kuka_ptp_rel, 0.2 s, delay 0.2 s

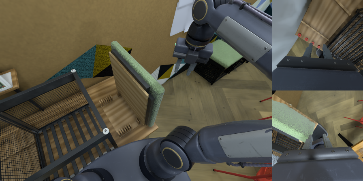R joints -17 -16 -14 102 -24 93 42, 289 -328 526, 3 0 -100, -64 -77 -2, 36. L joints 22 21 -56 99 15 50 -39, 210 588 285, 0 0 -100, 67 -74 0, 36. Torso joints 577. Base. Camera 38 -27 880, 53 -22 -82, -38 -92 0

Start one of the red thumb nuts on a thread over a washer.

L: PTP_REL {A1 9.40, A2 4.47, A3 5.77, A4 0.79, A5 5.93, A6 -5.31, A7 -8.07}
